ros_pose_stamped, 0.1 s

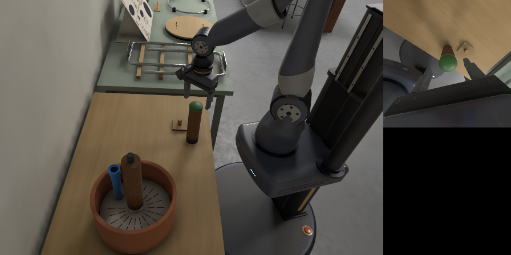R 296 -177 208, 1 0 -100, 61 -80 0, 80. Base. Camera 591 545 839, -26 -66 -70, -95 29 8
pose: {position: {x: 0.2958, y: -0.1766, z: 0.2079}, orientation: {x: 0.948, y: 0.320, z: 0.003, w: 0.001}}
gripper: {position: 0.0799}
base: {forward: 0.0000, left: 0.0000, turn_left: 0.000}

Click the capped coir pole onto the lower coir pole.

pose: {position: {x: 0.2978, y: -0.1783, z: 0.1788}, orientation: {x: 0.948, y: 0.320, z: 0.003, w: 0.002}}
base: {forward: -0.0001, left: -0.0001, turn_left: 0.000}
